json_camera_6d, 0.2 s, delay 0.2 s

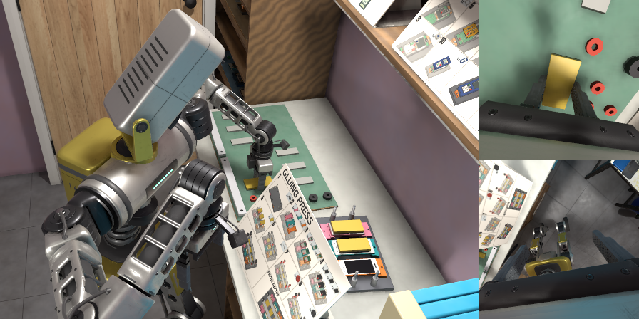R -71 192 977, -5 75 66, -48 56 -68, 110. L 64 74 1721, -5 75 66, 24 65 -72, 43. Base. Camera 1211, 5 -75 -66
{"right": {"position": [-0.071, 0.192, 0.977], "rotation": [0.878, 0.350, -0.327, -0.476, 0.563, -0.676], "gripper": 0.110}, "left": {"position": [0.064, 0.074, 1.721], "rotation": [0.969, -0.120, 0.217, 0.242, 0.650, -0.721], "gripper": 0.043}, "base": [0.000, 0.000, 0.000]}

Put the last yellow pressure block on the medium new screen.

{"right": {"position": [-0.071, 0.192, 0.977], "rotation": [0.878, 0.350, -0.327, -0.476, 0.563, -0.676], "gripper": 0.110}, "left": {"position": [0.068, 0.051, 1.699], "rotation": [0.969, -0.120, 0.218, 0.242, 0.649, -0.721], "gripper": 0.033}, "base": [0.000, 0.000, 0.000]}
